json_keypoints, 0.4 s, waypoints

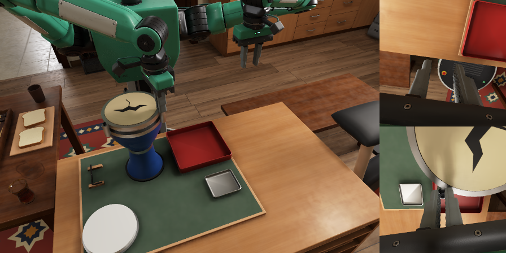R 522 44 296, 0 0 -100, -96 -27 0, 8. L 422 350 334, 0 1 -100, 7 -100 -1, 32. Base. Camera 1113 7 753, -72 14 -68, 23 97 -4
{"right": {"points": [522.1, 43.7, 416.4, 535.6, 47.4, 296.4, 508.9, 39.9, 296.3]}, "left": {"points": [422.6, 349.4, 453.7, 423.9, 324.2, 333.5, 420.3, 375.9, 333.8]}, "base": [0.0, 0.0, 0.000]}

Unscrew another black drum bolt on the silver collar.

{"right": {"points": [522.3, 43.7, 416.3, 526.8, 53.0, 296.4, 517.4, 35.3, 296.3]}, "left": {"points": [423.7, 349.5, 454.1, 424.8, 323.7, 334.1, 421.2, 375.4, 334.2]}, "base": [0.1, -0.1, 0.000]}
